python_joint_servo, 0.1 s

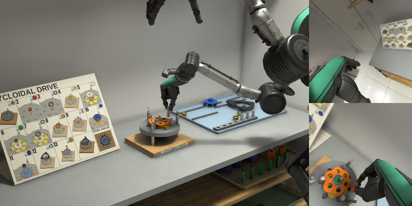R joints 23 12 -1 100 -18 -97 48, 524 -345 939, 1 -1 -100, 58 -82 1, 1, tips 15 35 124, 16 57 125, 7 45 63, -10 42 56, -22 42 51. L joints 98 27 -38 79 52 -115 30, 540 188 1366, 0 1 -100, -100 0 0, 96, tips 15 12 123, 21 -106 124, 4 -106 125, -13 -107 122, -28 -104 102. Torso joints 328. Base. Camera 624 1385 1572, -3 -94 -34, -100 3 0
right.servo_j([0.401, 0.203, -0.021, 1.753, -0.323, -1.688, 0.841])
right.gripper.move(0.001)
right.move_thumb(0.015, 0.035, 0.124)
right.move_index(0.016, 0.057, 0.125)
right.move_middle(0.007, 0.045, 0.063)
right.move_ring(-0.010, 0.042, 0.056)
right.move_little(-0.022, 0.042, 0.051)
left.servo_j([1.709, 0.468, -0.670, 1.384, 0.903, -2.009, 0.528])
left.gripper.move(0.096)
left.move_thumb(0.015, 0.012, 0.123)
left.move_index(0.021, -0.106, 0.124)
left.move_middle(0.004, -0.106, 0.125)
left.move_ring(-0.013, -0.107, 0.122)
left.move_little(-0.028, -0.104, 0.102)
torso.move(0.328)
base.move(0.000, 0.000, 0.000)

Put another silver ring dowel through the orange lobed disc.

right.servo_j([0.394, 0.202, -0.020, 1.753, -0.323, -1.681, 0.844])
right.gripper.move(0.000)
right.move_thumb(0.017, 0.044, 0.122)
right.move_index(0.017, 0.049, 0.123)
right.move_little(-0.021, 0.042, 0.051)
